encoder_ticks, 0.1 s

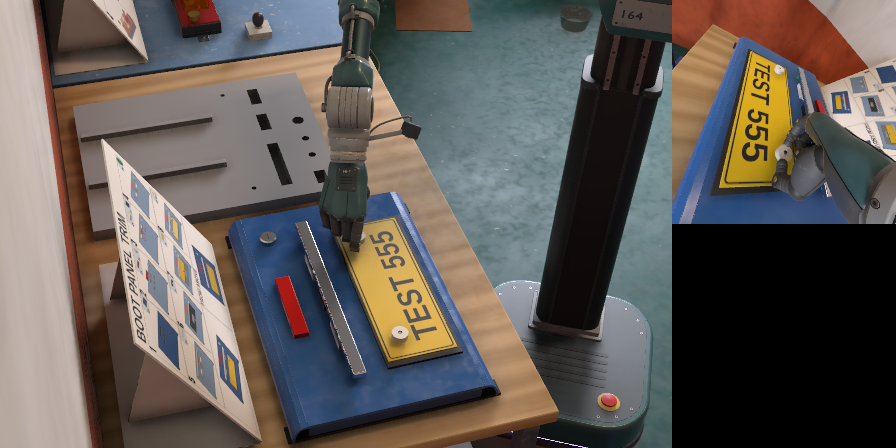R joints -40 62 15 109 62 -34 1, 379 -394 47, 1 6 -100, 99 14 2, 9, tips 17 29 106, 18 64 108, 7 43 65, -10 41 57, -22 40 53. Torso joints 760. Base. Camera 1623 -113 1271, -71 -18 -68, -26 97 1
1592,2751,2220,3283,2754,1663,2064,9,17,29,106,18,64,108,7,43,65,-10,41,57,-22,40,53,760,0,0,2048

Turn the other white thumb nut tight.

1655,2590,2245,3349,2464,1506,2340,0,18,37,103,20,54,103,7,44,63,-10,41,57,-22,41,51,760,0,0,2048
